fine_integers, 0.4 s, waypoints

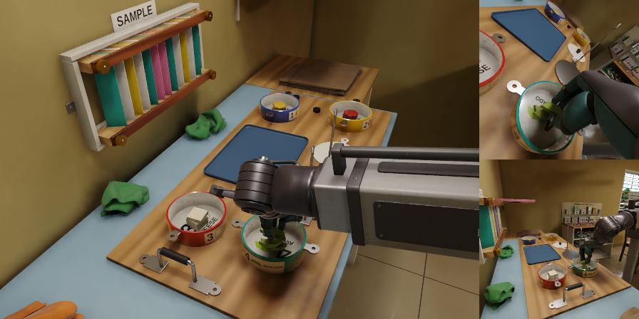R 475 -289 72, 0 0 -100, -41 -91 0, 15, tips 15 31 122, 24 61 122, 6 61 123, -8 29 66, -17 31 59. Base. Camera 496 259 640, 7 -81 -58, -100 -7 -2
47500,-28869,7245,-30702,6602,41,1486,1495,3085,12186,2362,6065,12240,582,6077,12286,-758,2937,6619,-1704,3084,5879,0,0,0

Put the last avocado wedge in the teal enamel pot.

47544,-28927,5484,-30697,6606,25,1,1445,3435,12136,2362,5915,12240,576,5829,12215,-780,2961,6502,-1648,3086,5935,3,9,-1
